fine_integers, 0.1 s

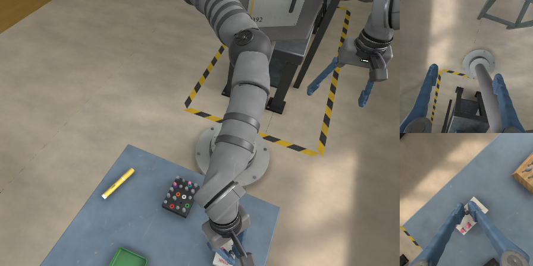R 777 -203 54, 30 17 -94, 48 -88 -1, 8. L 416 120 230, 0 0 -100, -37 -93 0, 124. Camera 860 -294 734, -56 4 -83, 7 100 0
77693,-20349,5352,-29112,-7426,-5154,780,41591,12044,22985,30841,-5933,-9,12400

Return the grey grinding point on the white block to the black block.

77691,-20353,6317,-29119,-7432,-5163,587,41612,12050,22978,30840,-5933,-8,12400
